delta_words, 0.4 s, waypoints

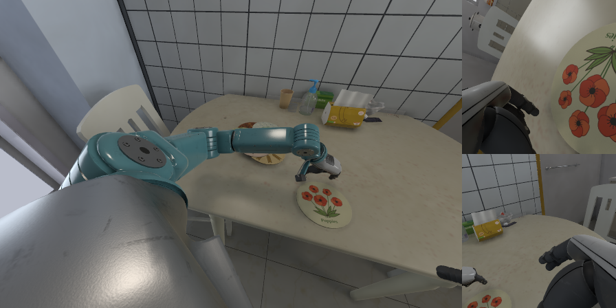R 343 263 68, -28 68 68, 92 0 38, 96, tips 15 -12 123, 21 106 124, 4 106 125. L 302 450 363, 6 94 34, -99 1 14, 57, tips 15 1 124, 16 -97 126, 6 -44 74. Camera 1233, 0 69 72, 100 0 0

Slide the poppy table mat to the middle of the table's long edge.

R right 0 L left 32 up 73 near 19 tipaway 0 open 15t500510499i500492498m500500500
